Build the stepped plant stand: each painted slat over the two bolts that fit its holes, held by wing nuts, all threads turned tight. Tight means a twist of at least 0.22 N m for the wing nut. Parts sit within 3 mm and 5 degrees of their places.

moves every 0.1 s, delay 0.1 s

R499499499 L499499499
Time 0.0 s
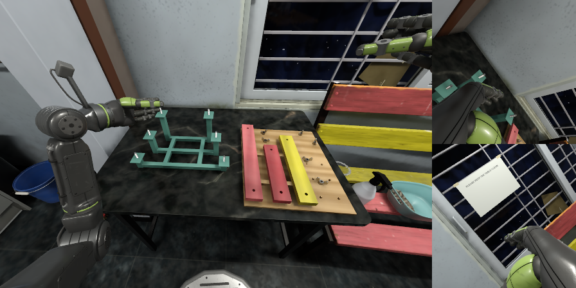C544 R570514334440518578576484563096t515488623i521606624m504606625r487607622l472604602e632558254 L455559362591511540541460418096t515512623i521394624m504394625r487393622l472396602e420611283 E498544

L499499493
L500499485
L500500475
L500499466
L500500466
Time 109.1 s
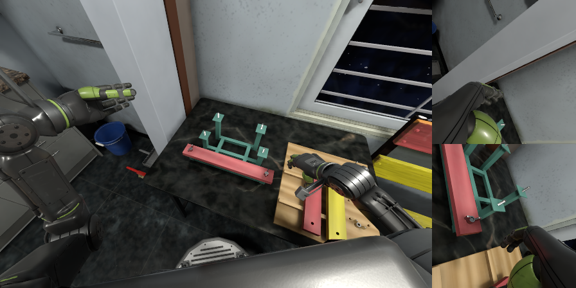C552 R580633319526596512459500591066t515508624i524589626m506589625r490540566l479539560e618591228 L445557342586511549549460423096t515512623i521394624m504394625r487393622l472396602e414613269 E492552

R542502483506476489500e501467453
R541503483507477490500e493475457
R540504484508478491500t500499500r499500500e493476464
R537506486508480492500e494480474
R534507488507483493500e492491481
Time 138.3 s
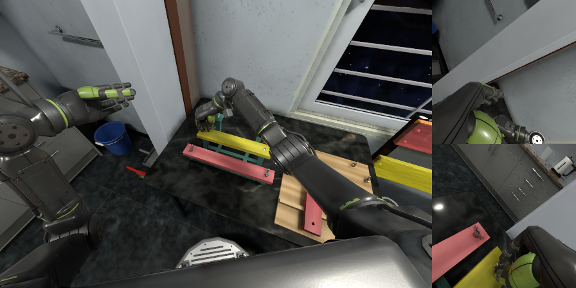C552 R488629374499600500400499501005t515534625i515564626m507545564r490543557l479541552e552591314 L445557341586511549549460423096t515512623i521394624m504394625r487393622l472396602e415613268 E492552

R504496500t500488500i500511499m500499505r500498504
R506497505t500491500i500507500m500500504r500499504l500499505
R508498509i500501500m500499507r500498506l500499504
R510498509l500499504
R513498506m500499505
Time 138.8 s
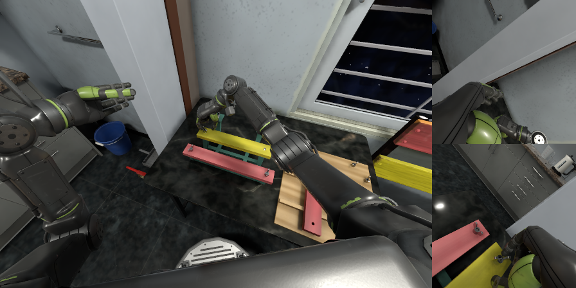C552 R491629376500600499400500501021t515522625i516574626m507544571r490541563l478539557e551588316 L445557341586511549549460423096t515512623i521394624m504394625r487393622l472396602e415613268 E492552

R517499502i499496500r500500502l501500502
R518499497
R517500491i500492499
R514500485i501490499
R506500481i502490499
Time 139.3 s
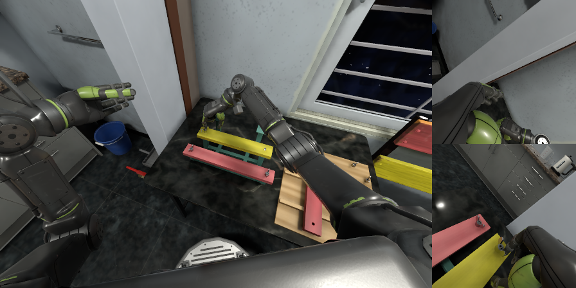C552 R498628376500600500400500501022t515522625i514575626m507543574r490540566l479539559e558591313 L445557341586511549549460423096t515512623i521394624m504394625r487393622l472396602e415613268 E492552

R497500480i501493499
R488500484i501497499
R483500492i500501500
R483499500i500504501
R486499506i500505501
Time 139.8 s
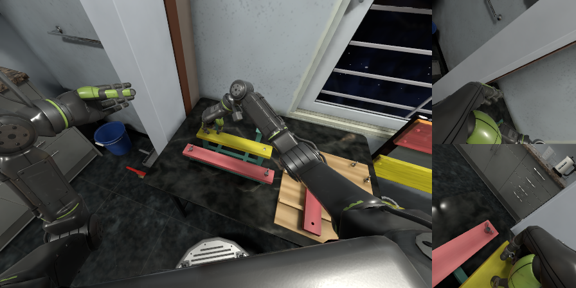C552 R493629369500600499400500501018t515522625i515566625m507543574r490540566l479539559e557594312 L445557341586511549549460423096t515512623i521394624m504394625r487393622l472396602e415613269 E492552

R490499510i500504501
R495499512
R501499512
R505498512
R510499510
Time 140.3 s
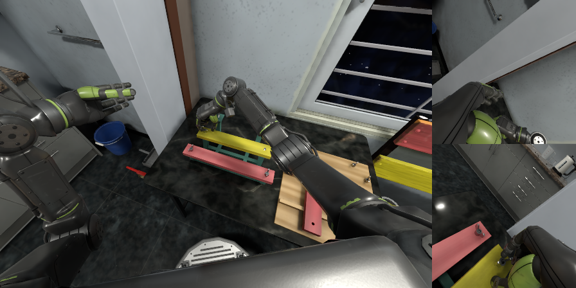C552 R490629375500600499400500501020t515522625i515572626m507543574r490540566l479539559e551589315 L445557341586511549549460423096t515512623i521394624m504394625r487393622l472396602e415613268 E492552

R514499507i499499499
R517499502
R518499497i499495499
R518499491i500493499
R515500485i501491499
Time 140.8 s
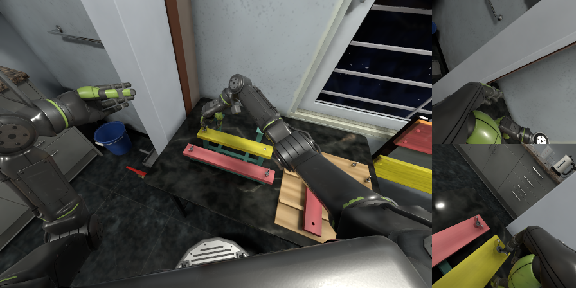C552 R496629377500600500400500501023t515522625i514577626m507543574r490540566l479539559e556590314 L445557341586511549549460423096t515512623i521394624m504394625r487393622l472396602e415613268 E492552

R506500481i502491499
R496500479i501493499
R488500484
R484501491i501499500
R482499499500499500500i500503501
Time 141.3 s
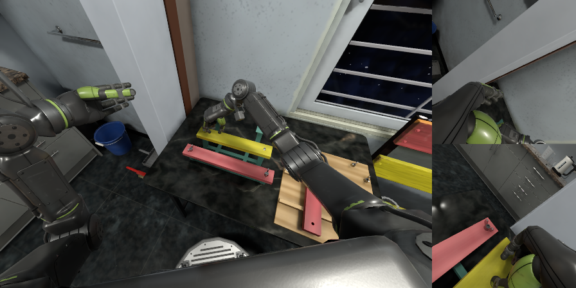C552 R496629370500600500400500501016t515522625i516563624m507543574r490540566l479539559e558595311 L445557341586511549549460423096t515512623i521394624m504394625r487393622l472396602e414613269 E492552

R483499506i499507502
R488500512i499509502
R494500514i499508501
R500500513i499507501
R506498513i498506501
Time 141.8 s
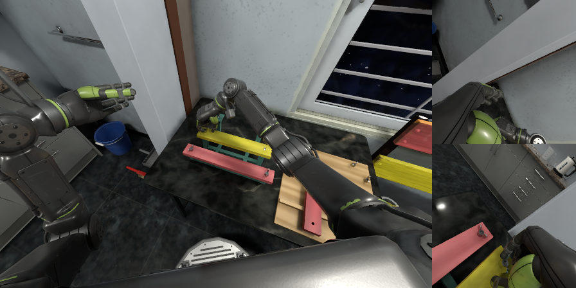C552 R490629374500600499400500500019t515522625i516569625m507543574r490540566l479539559e551590315 L445557341586511549549460423096t515512623i521394624m504394625r487393622l472396602e415613269 E492552

R510498511i498505500
R514498507
R517499502i499498499
R518499497i500495500
R517499491i500492500
